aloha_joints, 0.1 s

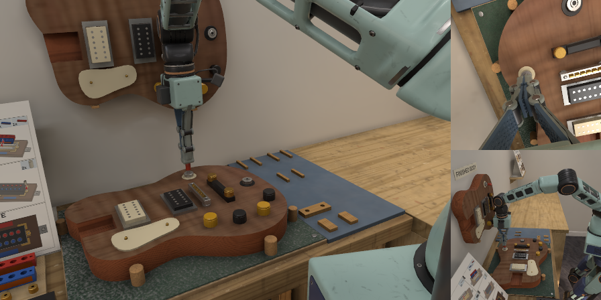R joints -52 54 -43 74 37 66 77, 565 281 109, 1 1 -100, -95 -32 -1, 0. Torso joints 392. Base. Camera -209 282 412, 93 -11 -36, -13 -99 -5
[-0.904, 0.939, -0.756, 1.283, 0.650, 1.157, 1.347, 0.00, 0.392, 0.000, 0.000, 0.000]

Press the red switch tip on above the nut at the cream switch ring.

[-0.897, 0.964, -0.746, 1.278, 0.656, 1.146, 1.348, 0.00, 0.391, 0.000, 0.000, 0.000]
